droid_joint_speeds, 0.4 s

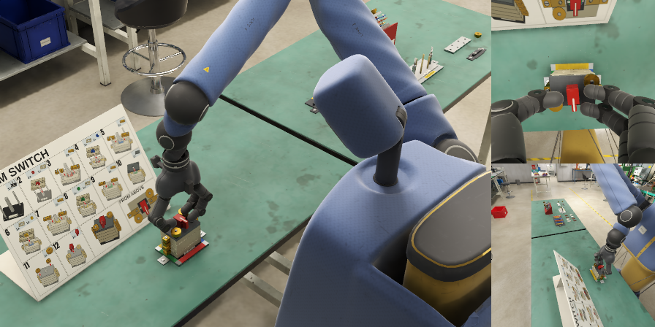R joints 127 8 -111 124 -59 21 -64, 531 100 92, 3 -2 -100, -2 -100 2, 27, tips 0 -26 158, 15 25 160, -15 22 160. Torso joints 558. Base. Camera -477 835 1236, 57 -54 -62, -69 -73 0

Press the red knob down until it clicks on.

[0.05, 0.03, 0.04, -0.01, -0.03, 0.07, -0.02, 0.84, 0.000, 0.006, 0.001, 0.000, -0.009, 0.000, 0.000, 0.000, 0.000, 0.000, 0.000, 0.000, 0.000]
